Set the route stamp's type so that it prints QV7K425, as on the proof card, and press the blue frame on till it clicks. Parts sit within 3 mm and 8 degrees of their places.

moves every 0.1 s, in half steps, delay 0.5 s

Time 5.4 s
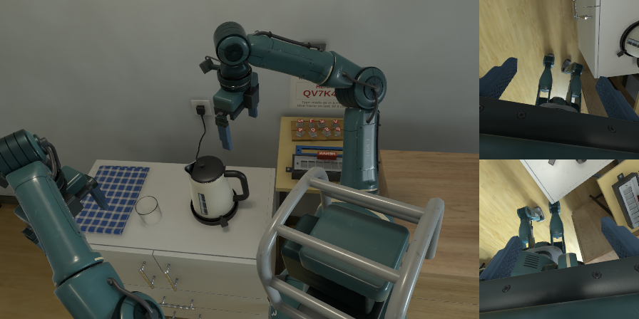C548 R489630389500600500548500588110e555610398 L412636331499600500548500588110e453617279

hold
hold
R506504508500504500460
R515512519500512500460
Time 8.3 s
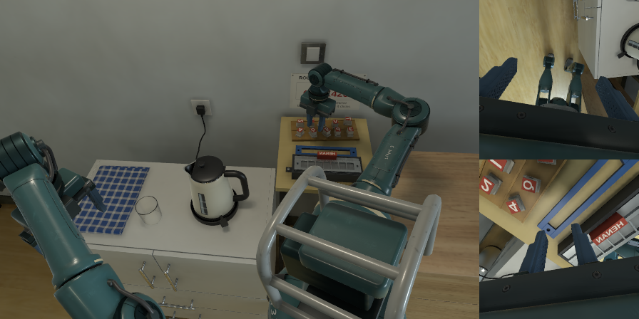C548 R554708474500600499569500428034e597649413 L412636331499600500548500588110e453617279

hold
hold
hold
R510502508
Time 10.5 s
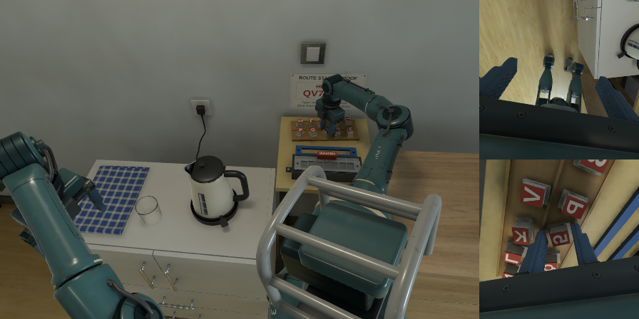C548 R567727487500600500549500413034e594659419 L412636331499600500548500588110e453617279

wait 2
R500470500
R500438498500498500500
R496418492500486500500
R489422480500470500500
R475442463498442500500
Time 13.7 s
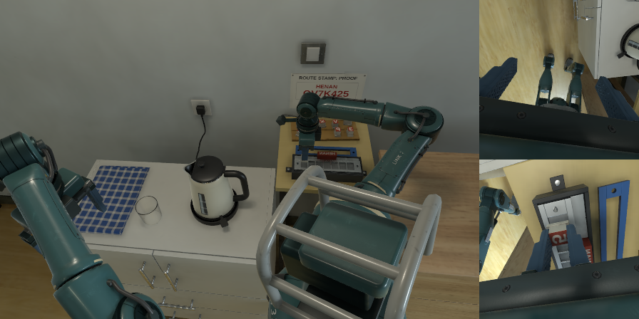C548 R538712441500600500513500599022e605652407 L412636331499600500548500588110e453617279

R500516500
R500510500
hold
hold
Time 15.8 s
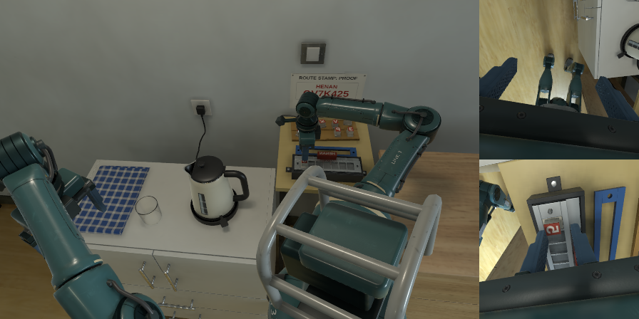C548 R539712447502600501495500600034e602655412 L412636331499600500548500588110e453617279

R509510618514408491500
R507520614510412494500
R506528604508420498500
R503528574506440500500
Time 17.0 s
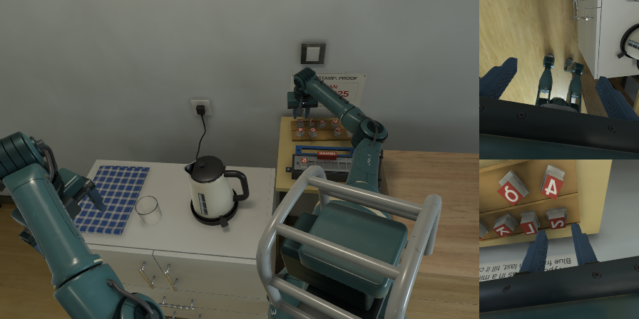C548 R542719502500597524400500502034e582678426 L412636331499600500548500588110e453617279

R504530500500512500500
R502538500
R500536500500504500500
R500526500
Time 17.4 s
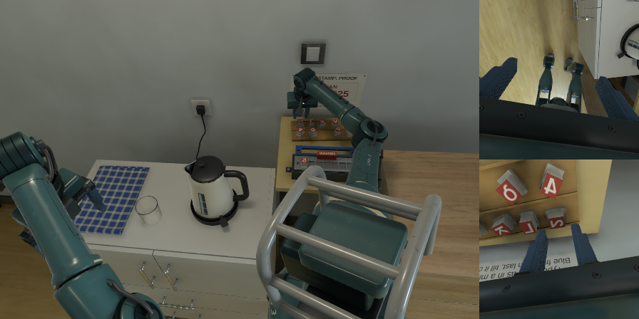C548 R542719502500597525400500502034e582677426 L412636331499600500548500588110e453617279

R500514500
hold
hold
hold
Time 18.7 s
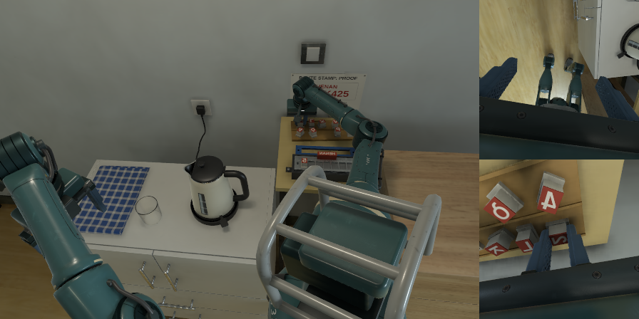C548 R543727502502597524400500508022e583678426 L412636331499600500548500588110e453617279

R500438498
R501420484502508500500
R499422466500520500500
R502440440500542500500
R503464418500564500500
R506486402500578498500
R506496394498582500500
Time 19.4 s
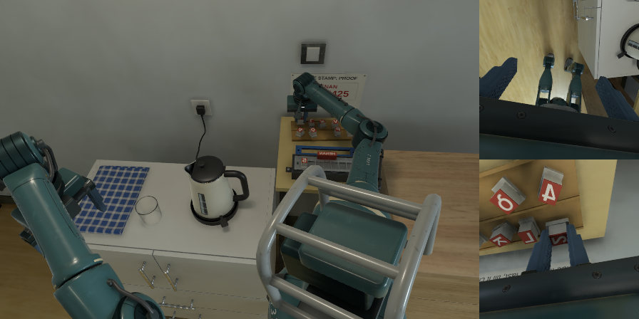C548 R543719502502597524400500509022e583677426 L412636331499600500548500588110e453617279

R506502388498584500500e529466479
R504502386498586502500e527472479
R504502386500586502500e523476481
R504504386498586500500
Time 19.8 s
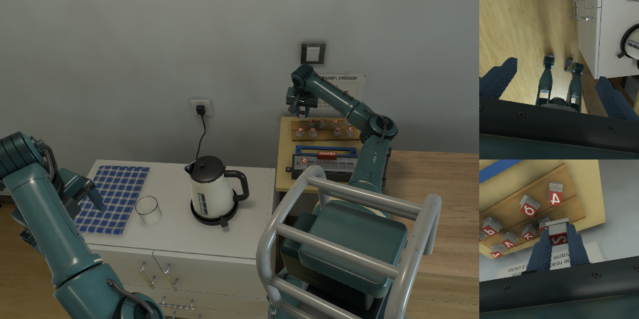C548 R543708488510597523409499542022e590668422 L412636331499600500548500588110e453617279

R504508388498584500500
R504514398498576500500
R503514426498556500500
R500512458498532502500
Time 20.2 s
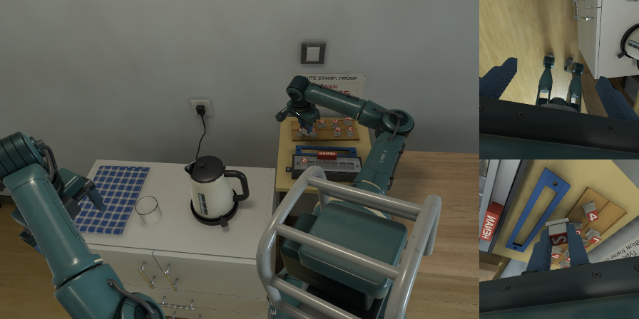C548 R544708465521597513450499586022e596661417 L412636331499600500548500588110e453617279

R499508482498514502500
hold
hold
R500500500500500500500
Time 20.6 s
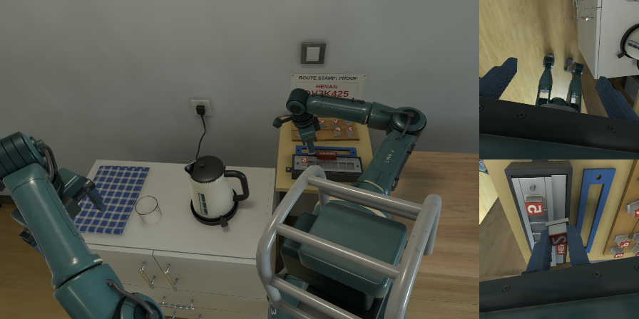C548 R545710443525597500503499600022e600656413 L412636331499600500548500588110e453617279

R500502500
R500512500
R502522500
R502526500
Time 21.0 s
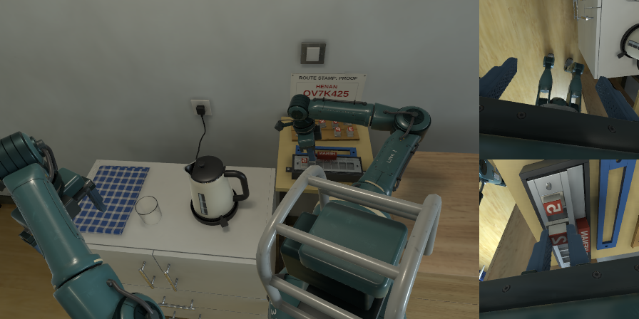C548 R545711440524597497513500599022e601656413 L412636331499600500548500588110e453617279

R502522500
R500518500
R500516500
R498518500
R500518500
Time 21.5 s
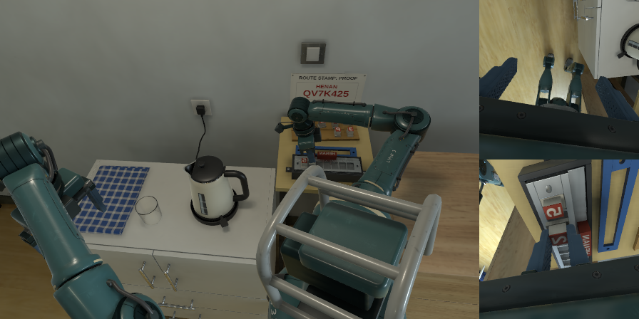C548 R545714440524597497513500599022e601656413 L412636331499600500548500588110e453617279

hold
R500502500
R500502500
hold
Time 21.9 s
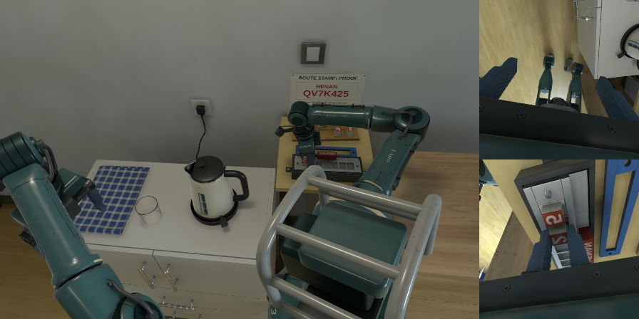C548 R545718440524597497513500599022e601656413 L412636331499600500548500588110e453617279

R500502500500500500510
R500502500500500500506
hold
hold
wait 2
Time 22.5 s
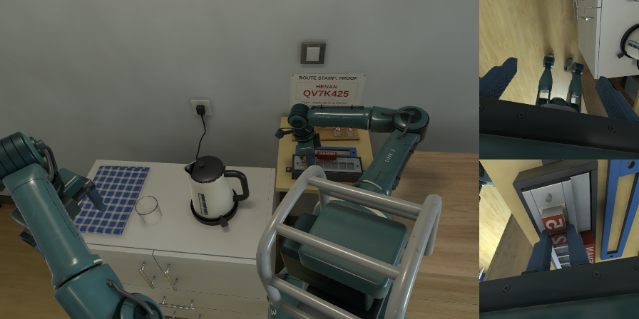C548 R545719440524597497513500599022e601656413 L412636331499600500548500588110e453617279

R500478500
R500460500500502500500
R500458506
R497472516500506502506
R494488546502516506500
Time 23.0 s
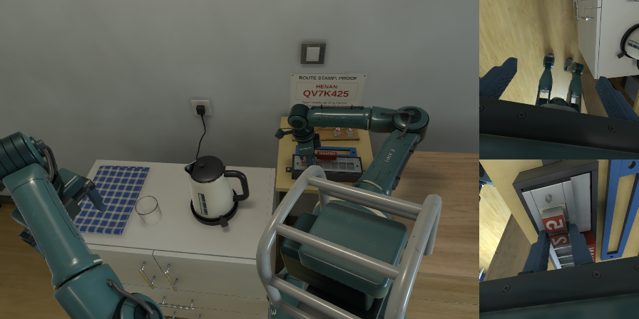C548 R545720440524597497513500599028e601656413 L412636331499600500548500588110e453617279

R493498578504526512500
R492502602505532516500
R490502612507534518500
R488506614509536520500
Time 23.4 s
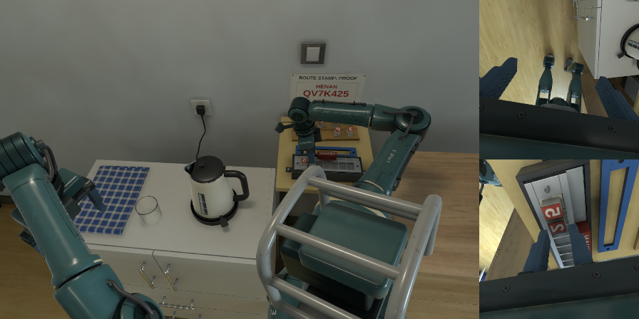C548 R545712441524597496515500599031e601656413 L412636331499600500548500588110e453617279

R487510616509538518500
R490520614509536514500
R490530604508534508500
R493530574506524504500
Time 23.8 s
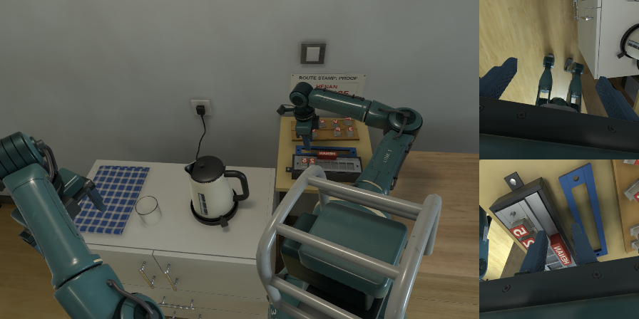C548 R543712460512599495536500593034e596661417 L412636331499600500548500588110e453617279

R494524542504514502500
R497512518
hold
R500500502500500498500
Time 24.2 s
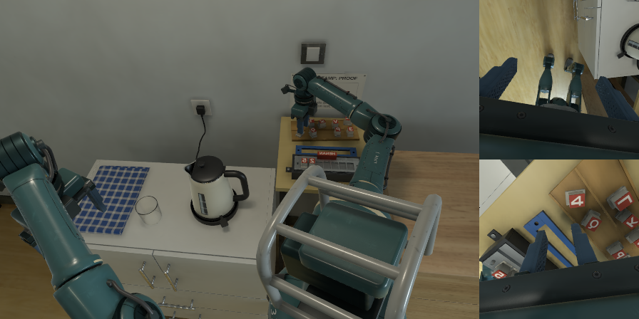C548 R541716483501600499559501581034e585674425 L412636331499600500548500588110e453617279

hold
hold
R500514500500496500500
R500528500500494500500
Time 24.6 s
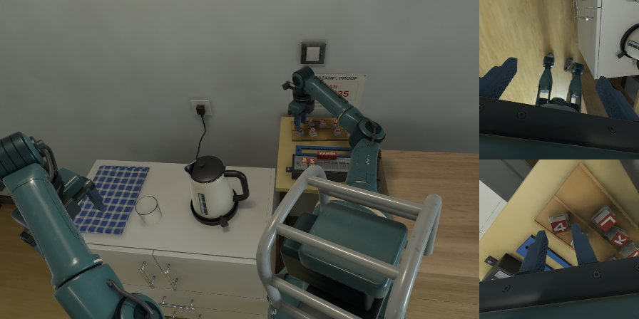C548 R541719489500600500564500577034e581678427 L412636331499600500548500588110e453617279

R502536500
R502534500
R500526500
R498514500
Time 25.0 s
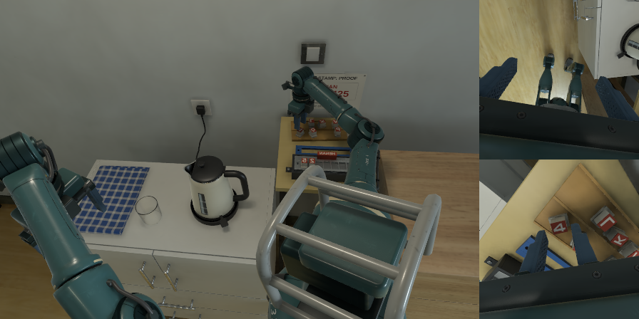C548 R541720489500600500563500578034e580679427 L412636331499600500548500588110e453617279

hold
R500502500
R500500500500500500466
R500500500
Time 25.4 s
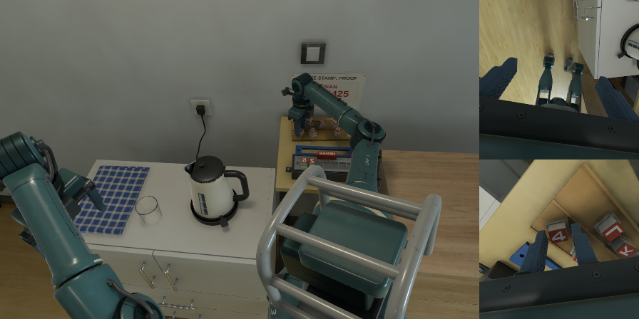C548 R541727489500600500562500579034e581679426 L412636331499600500548500588110e453617279

hold
hold
hold
hold
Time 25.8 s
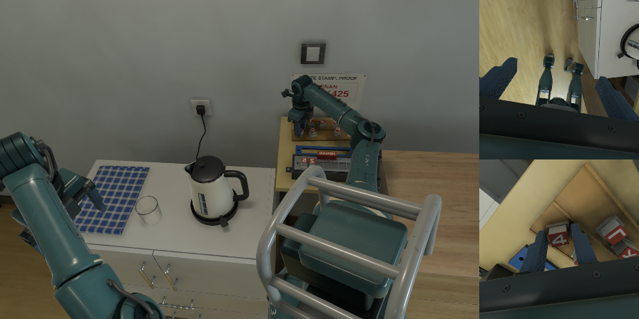C548 R541727489500600500562500579032e581679426 L412636331499600500548500588110e453617279

R500470500
R500438498500502500500
R502418490502514500500
R505422478500532500500
R510442460500562500500
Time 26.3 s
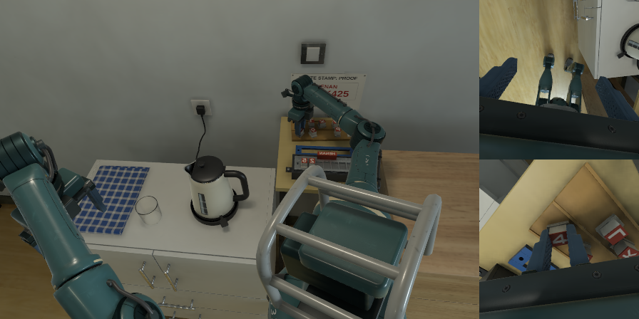C548 R541727489500600500562500579022e581679426 L412636331499600500548500588110e453617279

R514468443500590500500
R517486429500606500500e574428459
R517494425500612502500e568428453
R517500425500614502500e560438450
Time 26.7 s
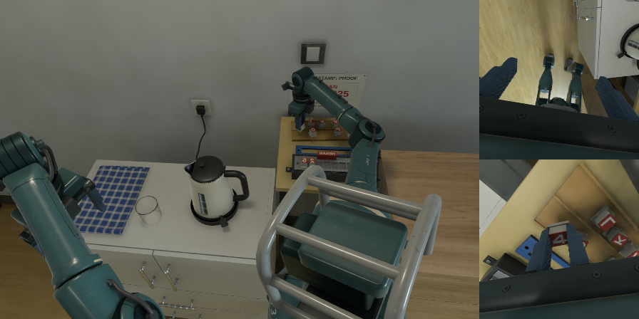C548 R541715488500600501567499574022e582677426 L411636331499600500548500588110e453617279

R517502425500614502500e550444452
R515502425500612502500e546456452
R517500425500614502500e540458452
R517500425500614500500e534458451
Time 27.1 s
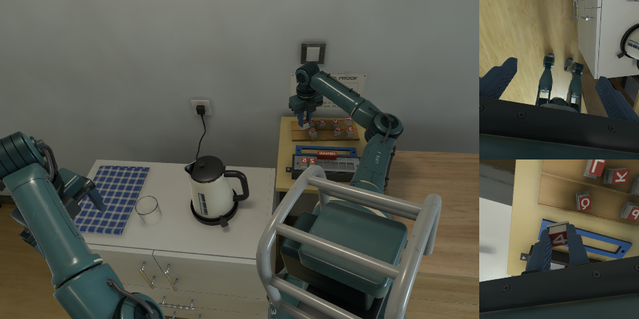C548 R544708475501600501598499519022e595664419 L412636331499600500548500588110e453617279

R517502425498612500500e530456449
R515508429498608502500
R515512435500600502500
R510512452500574500500
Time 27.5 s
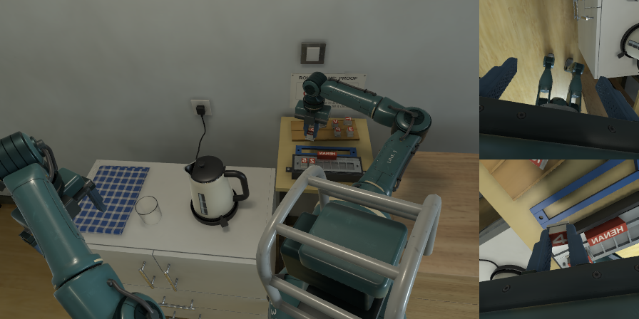C548 R547708460500600501581500442022e605653408 L412636331499600500548500588110e453617279

R507510472500544500500
R502506490500520500500
hold
hold
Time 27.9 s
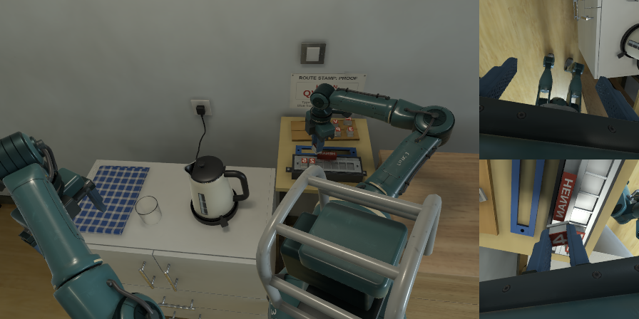C548 R550709444500600500515500401022e610644398 L412636331499600500548500588110e453617279

R500512500500498500500
R500524500
R502526500
R500522500
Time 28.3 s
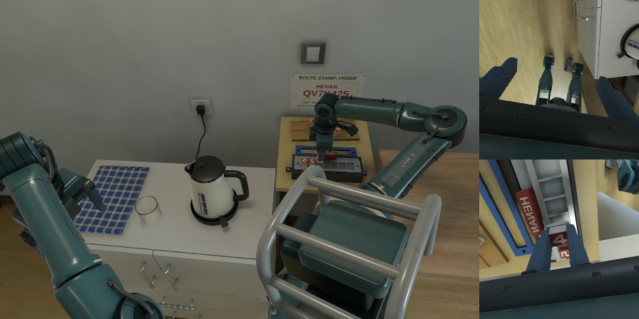C548 R552711439500600500486500401022e611642395 L412636331499600500548500588110e453617279

R500520498
R500518500
R500516500
R500516500
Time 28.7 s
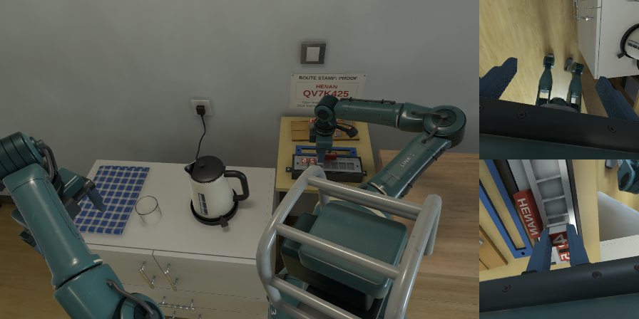C548 R552714439500600500487500401022e611643396 L412636331499600500548500588110e453617279

R500510500
hold
hold
R500506500500500500510
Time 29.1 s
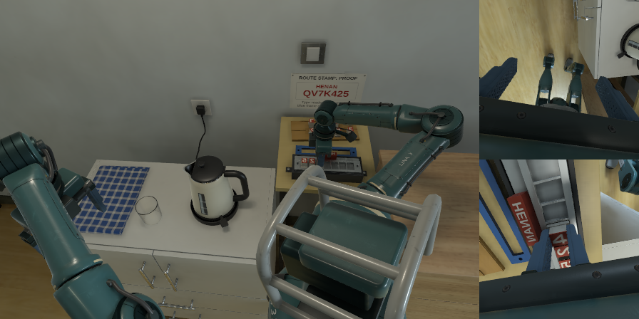C548 R552718439500600500487500401022e610643397 L412636331499600500548500588110e453617279

R500506500500500500508
hold
hold
hold
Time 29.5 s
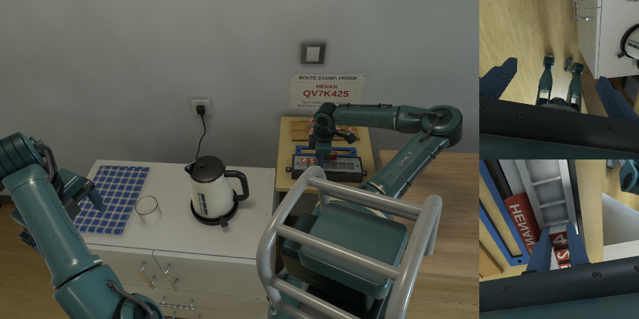C548 R552719439500600500487500401022e610643397 L412636331499600500548500588110e453617279

hold
R500478500
R500458502
R502456506500494500500
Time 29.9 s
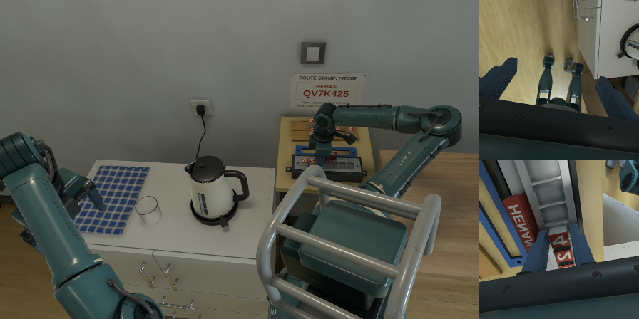C548 R552720439500600500487500401030e610643397 L412636331499600500548500588110e453617279

R503472516500484500500
R508486546500460500500
R515496577500432500500
R520500601500412500500
R522502611498400498500
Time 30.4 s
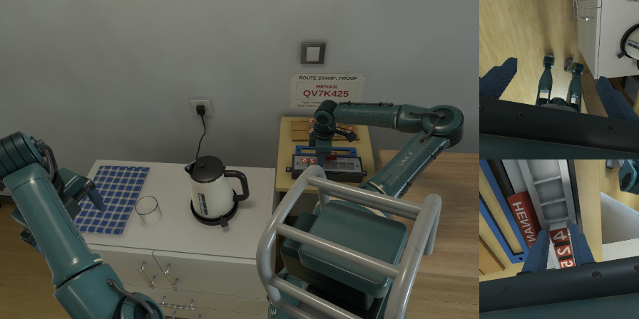C548 R552715439500600500488500401030e611642396 L412636331499600500548500588110e453617279

R521500615500396498500
R522502613500396500500
R524504613500398500500
R524508611502400498500
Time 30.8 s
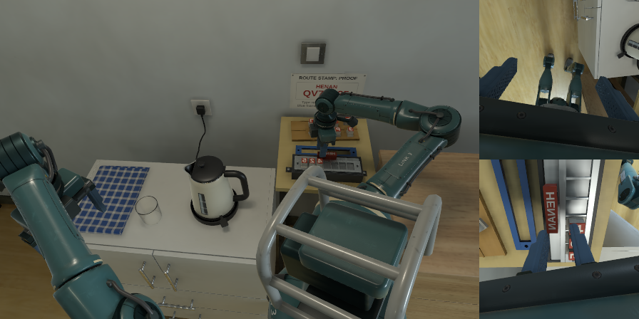C548 R554712451500600500523500403030e609647402 L412636331499600500548500588110e453617279

R520518605502406498500
R518524597502412500500
R515530573500432500500
R510528546500456498500
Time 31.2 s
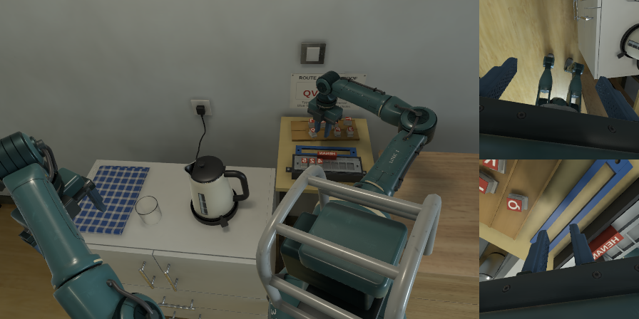C548 R559712474500600499582500443030e600658414 L412636331499600500548500588110e453617279

R505516524502476498500
R502506510502490498500
hold
hold
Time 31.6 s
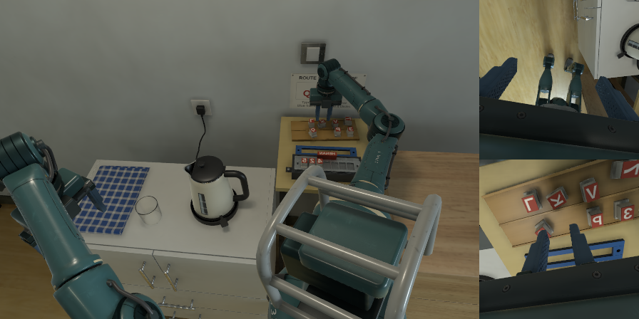C548 R563716495499600500600501505030e584675425 L412636331499600500548500588110e453617279

hold
R500512500
R502528500500498500500
R502536500
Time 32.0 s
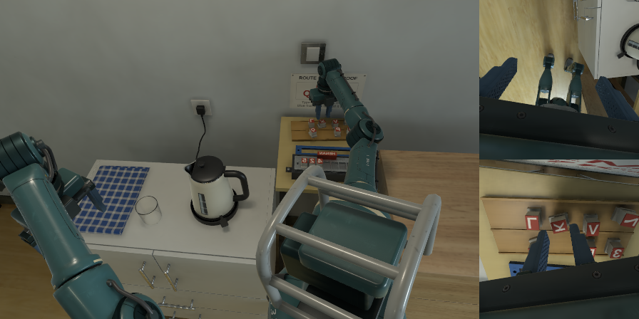C548 R564719499500600500598500520030e579678427 L412636331499600500548500588110e453617279

R500534500
R500524500
R500514502
R500506500
